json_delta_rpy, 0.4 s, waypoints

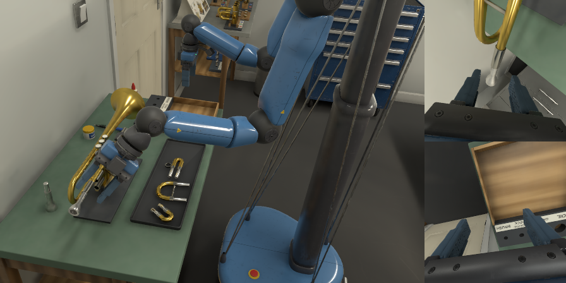R 487 -226 142, 0 0 -100, 0 100 0, 94. L 536 536 181, 52 52 -68, -77 -7 -64, 51. Base. Camera 155 1152 826, 12 -81 -57, -98 -20 7

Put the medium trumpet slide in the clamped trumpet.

{"right": {"position": {"x": -0.5, "y": -0.9, "z": 0.2}, "rotation": {"roll": 0.1, "pitch": -0.1, "yaw": 0.0}}, "left": {"position": {"x": -66.9, "y": -45.8, "z": -32.5}, "rotation": {"roll": -16.9, "pitch": 7.9, "yaw": 13.8}}}
